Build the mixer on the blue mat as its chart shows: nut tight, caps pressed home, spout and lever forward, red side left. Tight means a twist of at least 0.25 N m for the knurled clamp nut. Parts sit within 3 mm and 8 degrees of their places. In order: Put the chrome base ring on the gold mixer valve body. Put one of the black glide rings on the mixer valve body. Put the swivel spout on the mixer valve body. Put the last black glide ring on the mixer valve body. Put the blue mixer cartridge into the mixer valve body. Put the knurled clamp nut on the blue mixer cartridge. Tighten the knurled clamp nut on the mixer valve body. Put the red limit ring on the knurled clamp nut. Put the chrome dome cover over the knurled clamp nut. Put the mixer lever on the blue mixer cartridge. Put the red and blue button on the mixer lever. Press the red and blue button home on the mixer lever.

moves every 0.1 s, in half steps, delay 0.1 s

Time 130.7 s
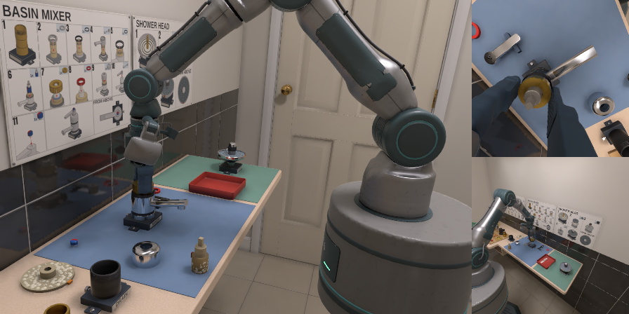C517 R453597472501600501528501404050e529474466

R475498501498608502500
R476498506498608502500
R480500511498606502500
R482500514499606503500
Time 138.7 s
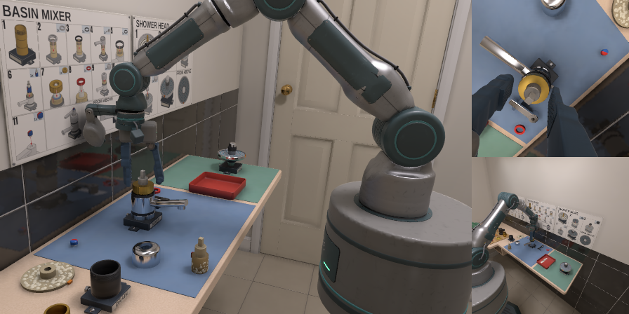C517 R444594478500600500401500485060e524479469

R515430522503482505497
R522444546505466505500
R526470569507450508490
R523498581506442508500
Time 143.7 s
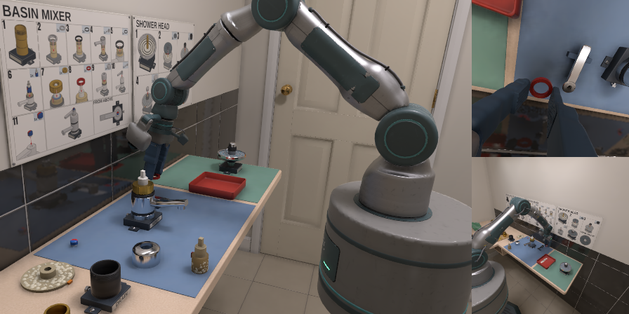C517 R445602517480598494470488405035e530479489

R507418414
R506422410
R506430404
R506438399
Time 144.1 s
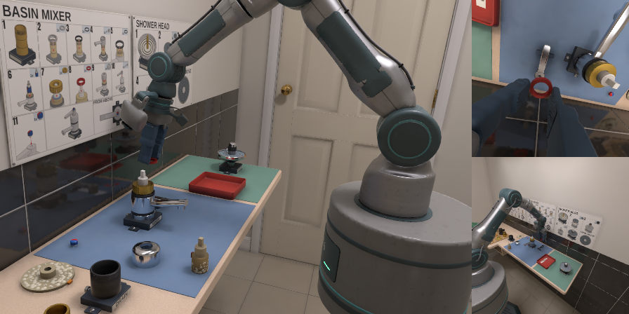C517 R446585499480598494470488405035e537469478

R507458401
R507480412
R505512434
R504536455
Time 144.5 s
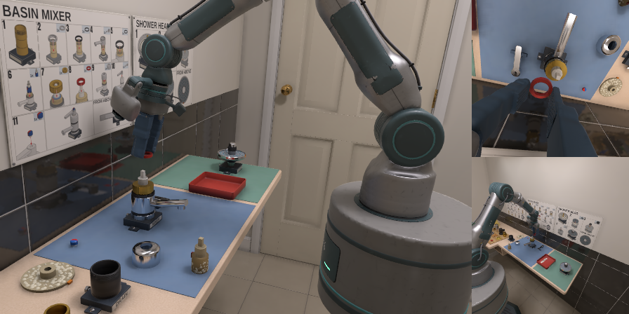C517 R447578481480598494470489405035e540465471

R502544478
R503538492
R502522499
R503506501
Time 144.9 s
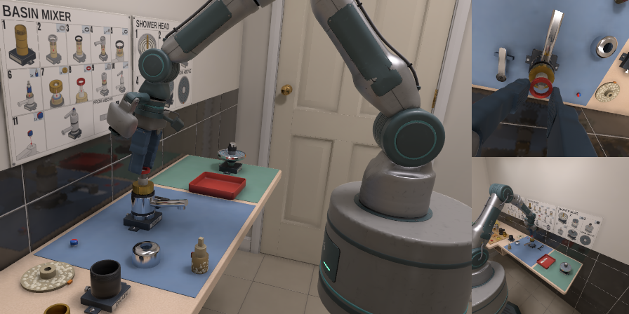C517 R447587475480598494470488405035e537467469

hold
hold
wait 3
R503498501
hold
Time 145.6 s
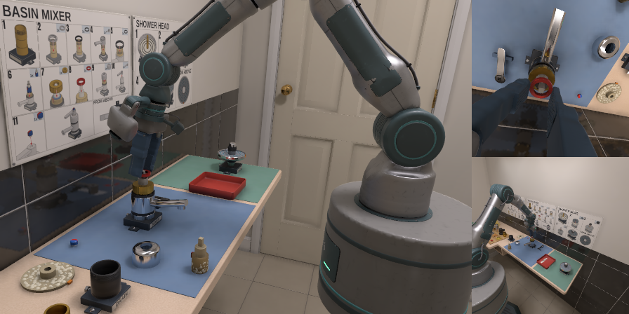C517 R448588475480598494470488405035e537467469

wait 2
R502500499
R502504499
R504506499
R503506497
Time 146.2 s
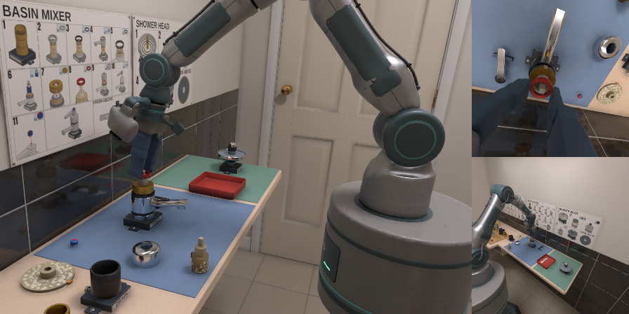C517 R448588475480598494470488405035e536468469

R503506497
R504508499
R503508501
R502508499
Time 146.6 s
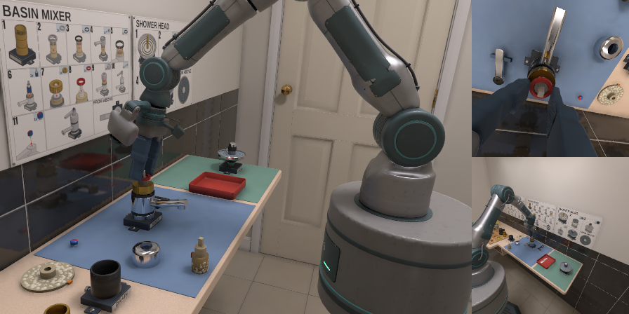C517 R448591475480598494470488405035e535469469

R502508499
R502508499
R502508499
R502508499
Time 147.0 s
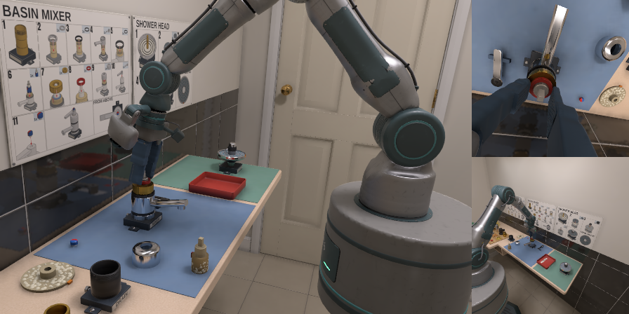C517 R448593475480598494470488405035e534469469

R502506499
hold
hold
R502498499500500500500
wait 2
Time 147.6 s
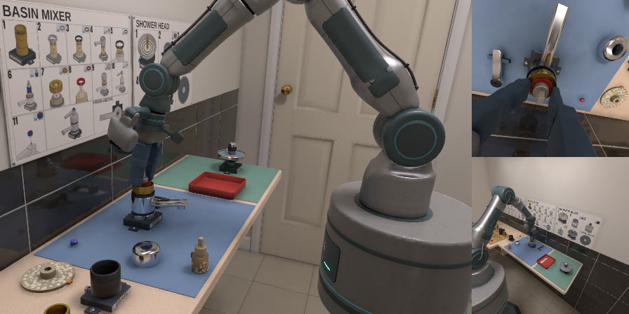C517 R448593475480598494470488405035e534470469

hold
R502498499500500500511
hold
hold
hold
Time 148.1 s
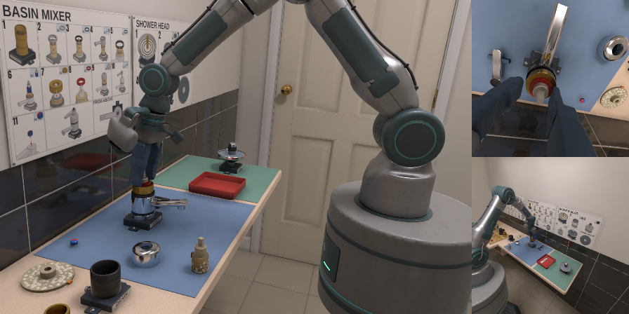C517 R448594475480598494470489405046e534470469

R502496499
R502494495
R502484493
R502460495
R503436492
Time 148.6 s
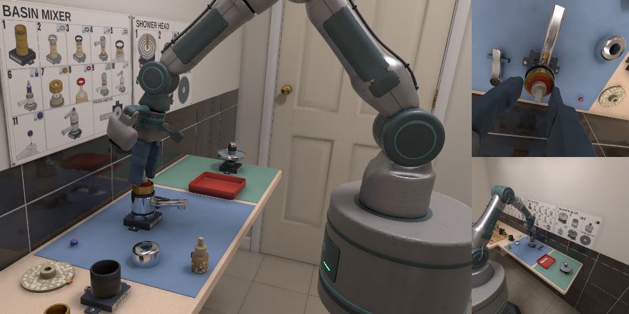C517 R448592474480598494470488405046e534469469

R509426479
R515438456502498495507
R520468424503498490500
R525500401503500486518
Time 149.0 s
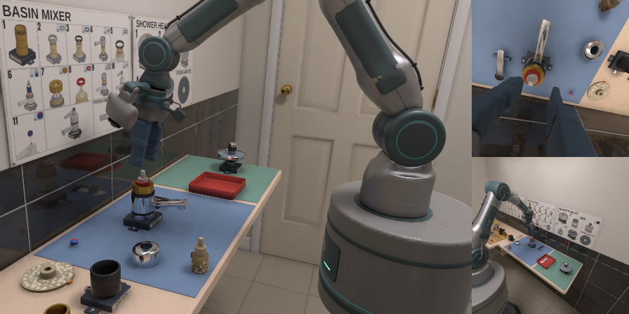C517 R450578465483598495470491405052e541463464

R529528392503500486500
R529548390504498486504
R529562395504498486500
R527572404503500489500
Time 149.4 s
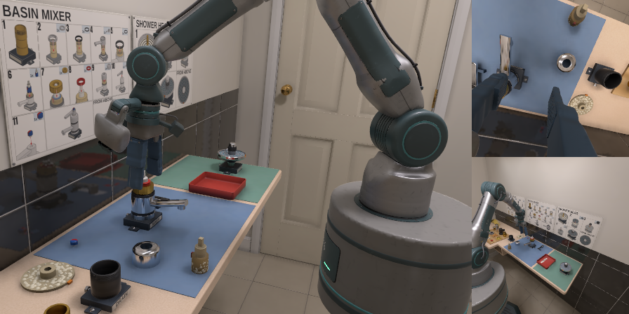C517 R455586445493600498470496405068e539466455

R525580421501500491500
R520578439499500492500
R512562465
R506542486499500498500
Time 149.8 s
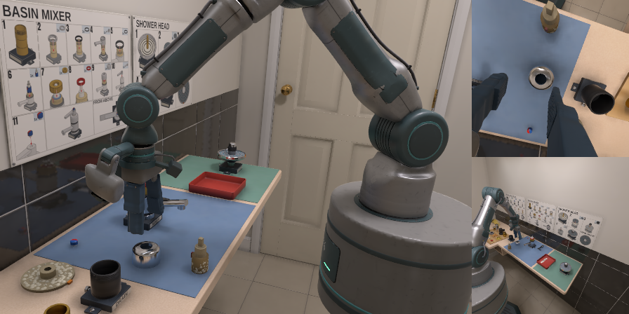C517 R459603429500600500470500405068e531474445

hold
R503502501
hold
hold
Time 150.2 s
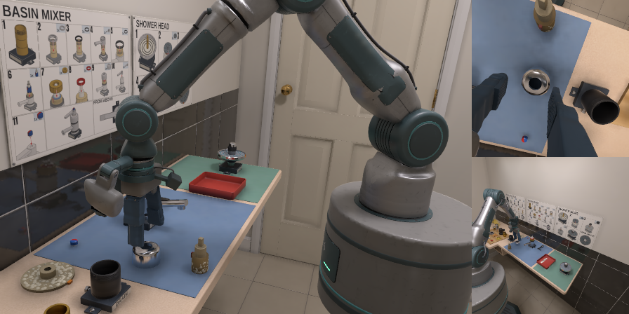C517 R460607428500600500470500405068e528477444

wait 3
R501498504
hold
hold
R503496501
hold
R504510499
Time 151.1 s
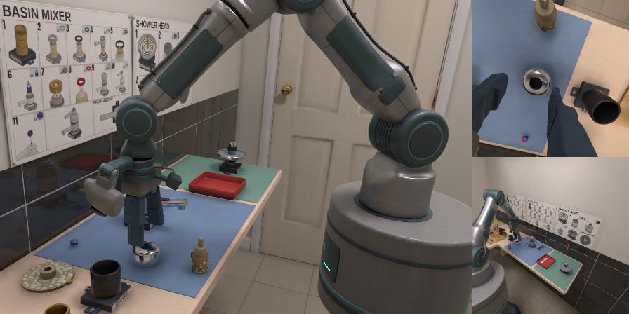C517 R459607428500600500470500405068e528477444

R505528496
R505542496
R504548499
R504542501
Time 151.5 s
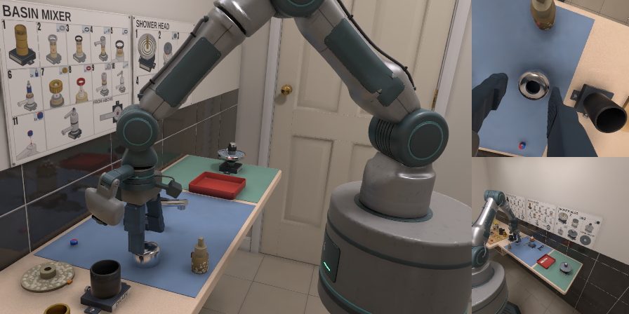C517 R460613428500600500470500405068e524481443

R503530501498500501495
R503516503
R504510507
R504504507
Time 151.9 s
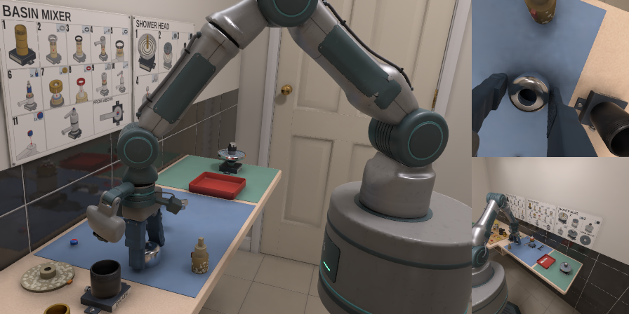C517 R460620428500600500470500405063e522484442

hold
hold
R501496502500500500485
hold
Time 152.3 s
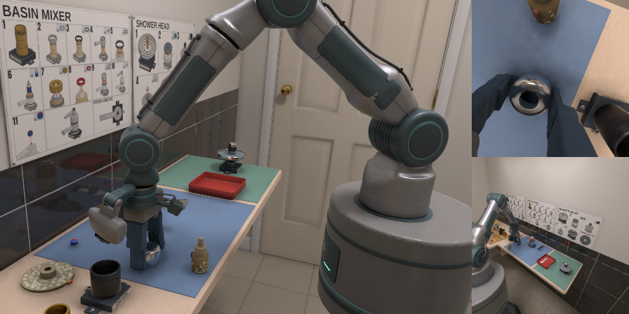C517 R461620428500600500470500405060e522484443

hold
hold
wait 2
R503486501
R503474503
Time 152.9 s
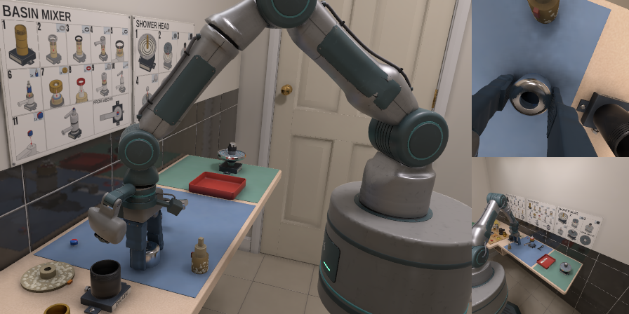C517 R460620428500600500470500405058e523483443

R500456508
R498442515
R493422530
R490410547
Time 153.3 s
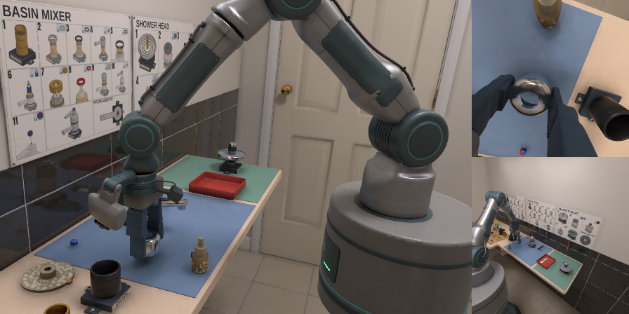C517 R460612430500600500470500405058e526479444

R488404561
R485406572
R483410579502500499500
R480416584
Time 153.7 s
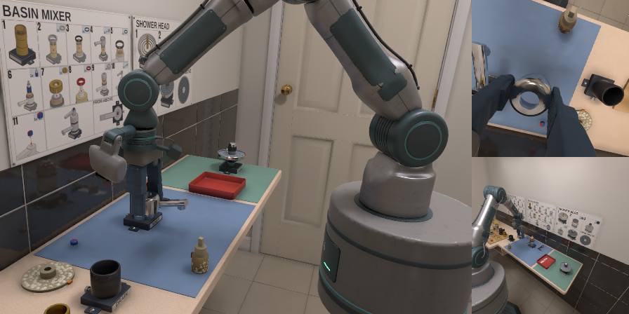C517 R457591444500600499470499405058e534469454

R480426588
R478440591
R480470584
R484502570
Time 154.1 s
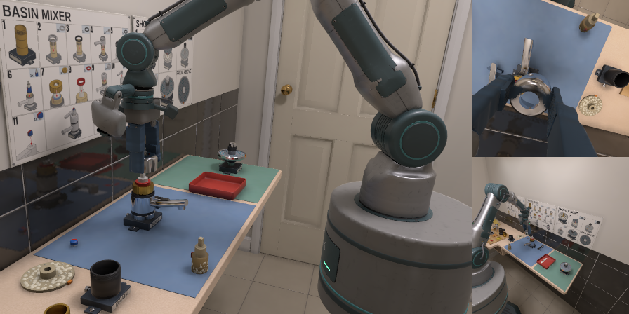C517 R452578460500600499470499405058e536467461

R488538550
R494558529
R498558513
R501542504
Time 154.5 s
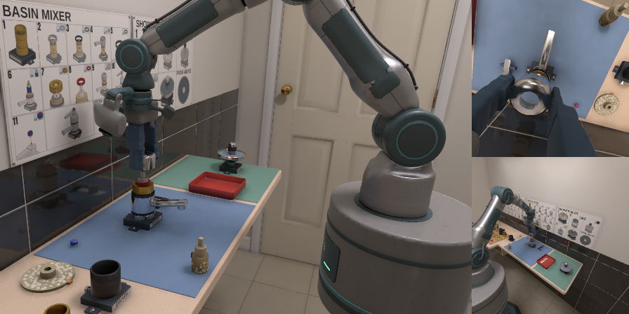C517 R449586472501600499470500405058e530473466

R502522499
hold
hold
hold
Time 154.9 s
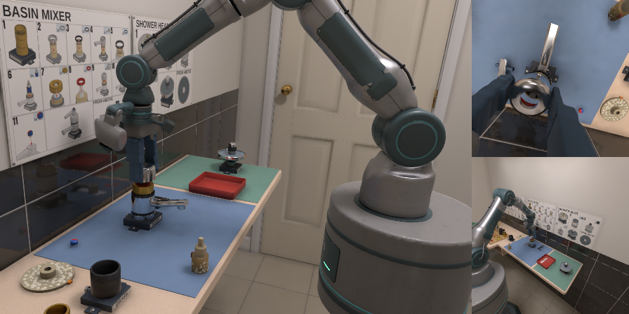C517 R449590472500600500470500405058e529474466

hold
hold
R503498497
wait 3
R502500499
R502504499
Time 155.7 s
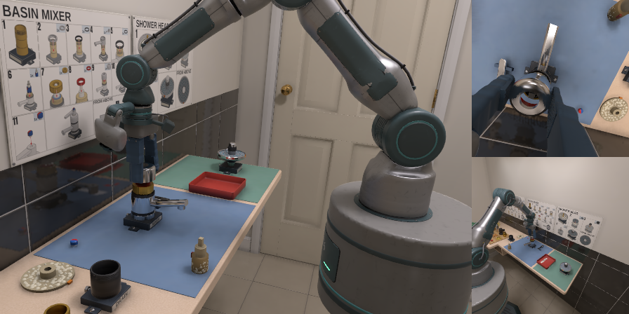C517 R449590472500600500470500405058e529474466

R502508499
R504508501
R504508501
R504508499
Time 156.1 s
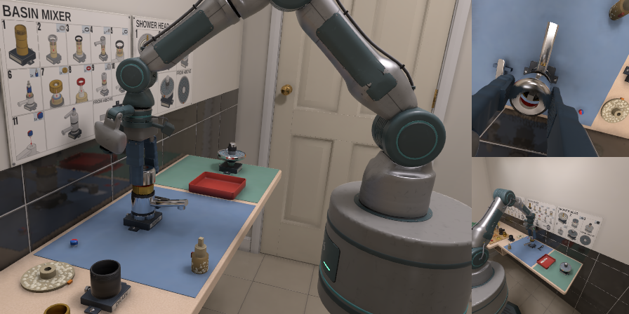C517 R449592472500600500470500405058e529474466

R502508499
R502508499
R502508499
R504512499
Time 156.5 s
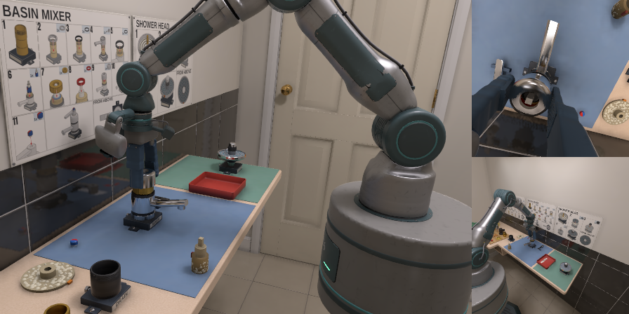C517 R449594472500600500470500405058e528475466

R504510501
R504510499
R504510499
R504510499
